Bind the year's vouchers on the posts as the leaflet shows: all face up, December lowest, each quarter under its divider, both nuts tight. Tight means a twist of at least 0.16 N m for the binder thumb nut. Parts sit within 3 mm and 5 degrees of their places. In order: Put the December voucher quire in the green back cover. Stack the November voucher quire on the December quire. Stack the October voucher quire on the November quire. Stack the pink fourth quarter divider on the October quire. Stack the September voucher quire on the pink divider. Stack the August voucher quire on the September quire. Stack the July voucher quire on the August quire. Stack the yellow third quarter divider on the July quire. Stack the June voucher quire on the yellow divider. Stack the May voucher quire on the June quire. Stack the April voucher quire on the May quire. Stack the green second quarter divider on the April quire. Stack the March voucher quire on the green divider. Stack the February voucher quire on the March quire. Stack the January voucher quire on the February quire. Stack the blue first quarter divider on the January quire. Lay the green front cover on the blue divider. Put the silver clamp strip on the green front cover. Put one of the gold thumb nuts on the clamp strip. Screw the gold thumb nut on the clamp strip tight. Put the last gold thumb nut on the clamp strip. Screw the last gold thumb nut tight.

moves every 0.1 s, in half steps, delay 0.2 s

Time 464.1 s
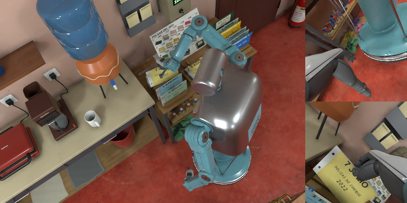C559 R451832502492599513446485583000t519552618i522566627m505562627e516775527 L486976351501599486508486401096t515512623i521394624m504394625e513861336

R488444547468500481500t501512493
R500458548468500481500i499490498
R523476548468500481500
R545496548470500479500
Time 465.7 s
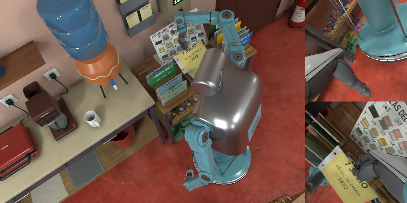C559 R498836537544559432465581548000t519553618i521566627m504562627e557788545 L486976351501599486508486401096t515512623i521394624m504394625e513861336

R551576525474494498500
R536570517482494500500
R519554510490496499500
R506536503
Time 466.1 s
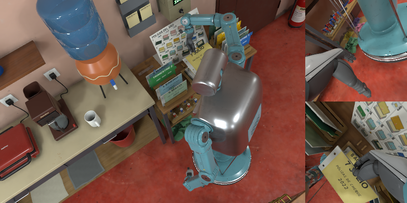C559 R511851543549542424465590527000t519553618i521566627m504562627e562795545 L486976351501599486508486401096t515512623i521394624m504394625e513861336

hold
R498504498
hold
R500500500
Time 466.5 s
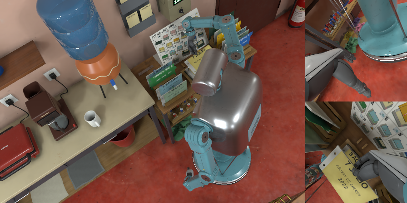C559 R512858544550540423465590524000t519553618i521566627m504562627e560798545 L486976351501599486508486401096t515512623i521394624m504394625e513861336

hold
R500504502498500502500
R500510502496498504500
R500516502495498507500
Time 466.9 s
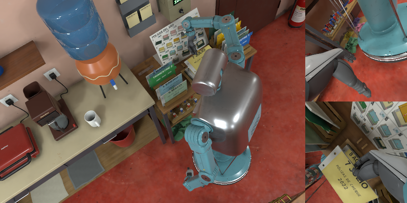C559 R512858544550540423465590524000t519553618i521566627m504562627e560798545 L486976351501599486508486401096t515512623i521394624m504394625e513861336

R500520500495498507500
R500520502496498504500
R500520500498500502500
R500520500498500502500
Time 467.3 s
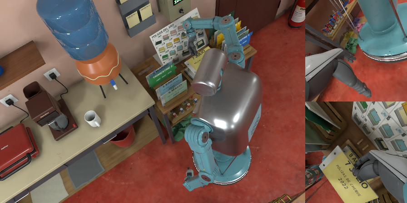C559 R512861544549540422460589521000t519553618i521566627m504562627e560800545 L486976351501599486508486401096t515512623i521394624m504394625e513861336

R500518500
R500518500
R500518500
R500516500
